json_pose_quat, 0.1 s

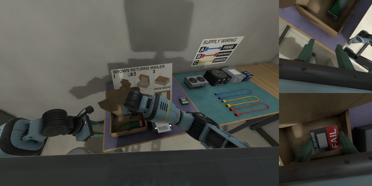R 430 21 90, 26 3 -97, 16 -99 1, 61. L 328 207 111, 21 -37 -90, -86 -51 0, 52. Base. Head -2 48. Camera 134 -3 607, 67 -2 -74, -3 -100 0
{"right": {"position": [0.430, 0.021, 0.090], "rotation": [0.003, -0.988, -0.081, -0.132], "gripper": 0.061}, "left": {"position": [0.328, 0.207, 0.111], "rotation": [0.110, 0.848, -0.483, 0.188], "gripper": 0.052}, "base": [0.000, 0.000, 0.000], "head": [-0.035, 0.837]}

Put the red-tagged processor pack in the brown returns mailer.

{"right": {"position": [0.437, 0.022, 0.063], "gripper": 0.050}, "base": [0.000, 0.000, -0.001], "head": [-0.036, 0.837]}
